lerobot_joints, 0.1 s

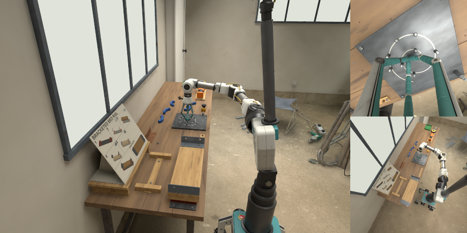R joints 108 80 -93 71 -90 93 -41, 535 -601 31, 0 0 -100, -85 -53 0, 1, tips 0 -4 197, 7 4 198, -8 4 197. Torso joints 208. Base. Camera 336 1160 907, 15 -89 -43, -99 -17 0
{"j1.pos": 107.6, "j2.pos": 79.8, "j3.pos": -93.4, "j4.pos": 71.0, "j5.pos": -90.2, "j6.pos": 93.2, "j7.pos": -40.7, "grip.pos": 0, "thumb_x.pos": 0.0, "thumb_y.pos": -4.3, "thumb_z.pos": 196.9, "index_x.pos": 6.7, "index_y.pos": 3.7, "index_z.pos": 197.7, "middle_x.pos": -7.6, "middle_y.pos": 3.9, "middle_z.pos": 197.3, "t1.pos": 208.4, "forward.pos": 0.0, "left.pos": 0.0, "turn_left.pos": 0.0}

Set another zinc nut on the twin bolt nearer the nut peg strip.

{"j1.pos": 110.3, "j2.pos": 79.3, "j3.pos": -91.4, "j4.pos": 70.6, "j5.pos": -91.2, "j6.pos": 97.6, "j7.pos": -40.7, "grip.pos": 11, "thumb_x.pos": 0.0, "thumb_y.pos": 10.8, "thumb_z.pos": 190.0, "index_x.pos": -16.8, "index_y.pos": -9.2, "index_z.pos": 186.0, "middle_x.pos": 14.9, "middle_y.pos": -8.2, "middle_z.pos": 186.7, "t1.pos": 208.5, "forward.pos": 0.0, "left.pos": 0.1, "turn_left.pos": 0.0}
